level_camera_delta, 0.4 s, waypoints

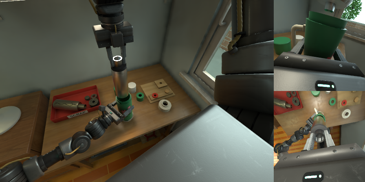R -70 239 349, 0 100 0, 93 0 38, 33. L -60 529 360, 68 0 73, 73 0 -68, 82. Base. Camera 659, 0 76 65, 100 0 0

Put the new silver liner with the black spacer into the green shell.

R500527500500500500492 L500504499501500501490 B500500500
